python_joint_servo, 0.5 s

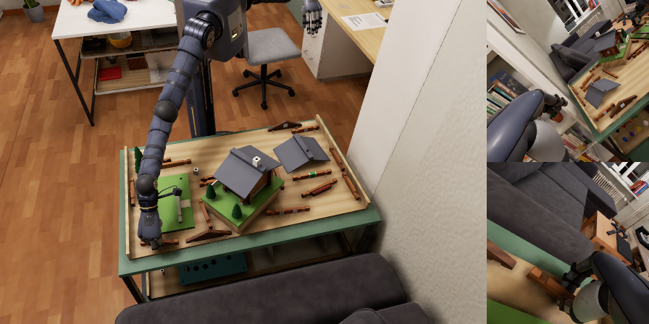R joints -8 52 52 38 43 -45 -12, 223 -867 35, 0 0 -100, 50 -87 0, 7, tips 15 36 124, 24 58 125, 6 58 125, -10 40 62, -21 40 56. L joints 31 66 -6 135 99 -71 -6, 389 190 380, 13 -22 -97, -48 84 -26, 96, tips 15 12 123, 21 -106 124, 4 -106 125, -13 -107 122, -28 -104 102. Torso joints 718. Base. Camera 761 -1304 1144, -28 61 -74, 91 42 -1
right.servo_j([-0.135, 0.912, 0.916, 0.672, 0.756, -0.793, -0.207])
right.gripper.move(0.007)
right.move_thumb(0.015, 0.036, 0.124)
right.move_index(0.024, 0.058, 0.125)
right.move_middle(0.006, 0.058, 0.125)
right.move_ring(-0.010, 0.040, 0.062)
right.move_little(-0.021, 0.040, 0.056)
left.servo_j([0.533, 1.150, -0.109, 2.351, 1.723, -1.245, -0.109])
left.gripper.move(0.096)
left.move_thumb(0.015, 0.012, 0.123)
left.move_index(0.021, -0.106, 0.124)
left.move_middle(0.004, -0.106, 0.125)
left.move_ring(-0.013, -0.107, 0.122)
left.move_little(-0.028, -0.104, 0.102)
torso.move(0.718)
base.move(0.000, 0.000, 0.000)

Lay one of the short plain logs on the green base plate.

right.servo_j([-0.192, 0.900, 0.948, 0.770, 0.742, -0.846, -0.152])
right.gripper.move(0.000)
right.move_thumb(0.016, 0.050, 0.119)
right.move_index(0.022, 0.052, 0.122)
right.move_middle(0.005, 0.051, 0.121)
right.move_ring(-0.010, 0.041, 0.058)
right.move_little(-0.021, 0.041, 0.052)
left.servo_j([0.530, 1.151, -0.106, 2.352, 1.725, -1.244, -0.110])
